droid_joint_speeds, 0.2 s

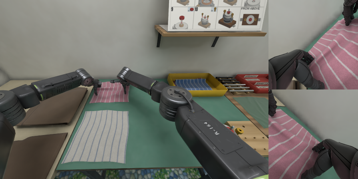R joints 84 -9 -92 36 -123 59 -126, 696 63 13, 2 0 -100, 100 1 2, 72, tips 13 -4 104, 17 79 107, 3 83 105, -11 83 102, -23 83 88. L joints 88 42 -100 74 65 -49 45, 680 257 12, 2 0 -100, -100 -2 -2, 68, tips 12 1 104, 18 -80 105, 4 -79 105, -11 -80 102, -23 -78 90. Torso joints 595. Base. Head 0 40. Camera 139 2 475, 76 0 -65, 0 -100 0

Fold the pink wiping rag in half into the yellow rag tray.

[0.00, 0.00, 0.00, -0.01, 0.00, 0.00, 0.00, 0.20, 0.000, 0.051, 0.005, -0.001, -0.013, 0.007, 0.000, -0.016, 0.000, 0.000, -0.021, 0.000, 0.002, -0.014, 0.007, 0.00, 0.00, 0.00, 0.00, 0.00, 0.00, 0.00, 0.16, 0.000, 0.000, 0.000, 0.000, 0.000, 0.000, 0.000, 0.000, 0.000, 0.000, 0.000, 0.000, 0.000, 0.000, 0.000, 0.000, 0.000, 0.000, 0.00, 0.00, 0.00]
